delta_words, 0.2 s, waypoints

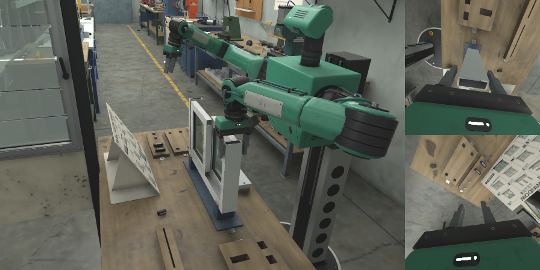R -156 388 1497, -24 97 -8, -38 -17 -91, 40. L 106 483 866, 0 100 0, -95 0 -30, 72. Base. Camera 1577, 1 44 90, 100 -2 0

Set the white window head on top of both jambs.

R right 6 down 8 near 4 tipnear 1 cw 1 L up 9 near 1 B500500500
